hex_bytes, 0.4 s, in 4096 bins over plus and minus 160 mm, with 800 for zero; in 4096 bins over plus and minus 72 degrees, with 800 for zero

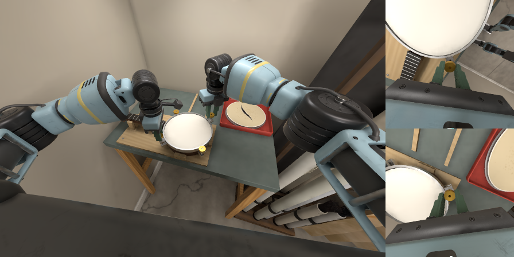R 84 407 445, 0 100 0, 94 0 35, 25. L -130 409 327, -1 100 -1, 1 -1 -100, 24. Base. Camera 501, 0 75 66, 100 0 0

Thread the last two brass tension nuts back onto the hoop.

7F780886D800800800DD580D7FC85C800800800DE5800800800
